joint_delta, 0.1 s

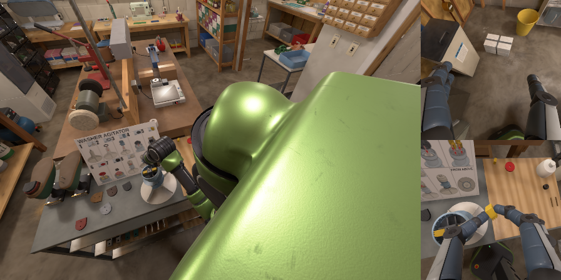R joints 18 -6 134 13 -91 113, 456 -379 249, 19 -50 -85, -75 -63 20, 38, tips 0 -12 145, 12 13 147, -12 74 147. L joints 85 -7 108 45 -85 47, 224 659 120, 24 63 -74, 83 -52 -18, 126, tips 0 75 145, 12 -74 147, -12 -74 147. Torso joints 707. Base. Head -66 50. Camera 63 -70 909, 26 -59 -76, -91 -41 0

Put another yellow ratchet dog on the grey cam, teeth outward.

R480560485559467767485t500503499i500495498m500500500 B500500500
